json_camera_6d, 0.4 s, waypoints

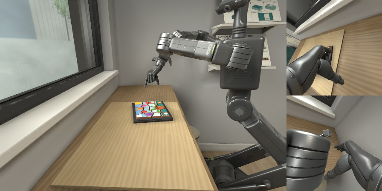R 165 -251 1219, 2 95 31, -76 -19 63, 96, tips 15 -12 123, 21 106 124, 4 106 125, -13 107 122, -28 104 102. L 63 -80 1124, 3 95 31, 83 -20 53, 72, tips 15 12 123, 15 -106 124, 7 -43 74, -10 -41 66, -22 -39 59. Base. Camera 395, -3 -95 -31
{"right": {"position": [0.165, -0.251, 1.219], "rotation": [-0.654, 0.251, -0.714, -0.756, -0.187, 0.627], "gripper": 0.096, "thumb": [0.015, -0.012, 0.123], "index": [0.021, 0.106, 0.124], "middle": [0.004, 0.106, 0.125], "ring": [-0.013, 0.107, 0.122], "little": [-0.028, 0.104, 0.102]}, "left": {"position": [0.063, -0.080, 1.124], "rotation": [-0.562, -0.239, 0.792, 0.827, -0.195, 0.528], "gripper": 0.072, "thumb": [0.015, 0.012, 0.123], "index": [0.015, -0.106, 0.124], "middle": [0.007, -0.043, 0.074], "ring": [-0.010, -0.041, 0.066], "little": [-0.022, -0.039, 0.059]}, "base": [0.000, 0.000, 0.000]}

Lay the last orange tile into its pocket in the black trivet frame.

{"done": true}
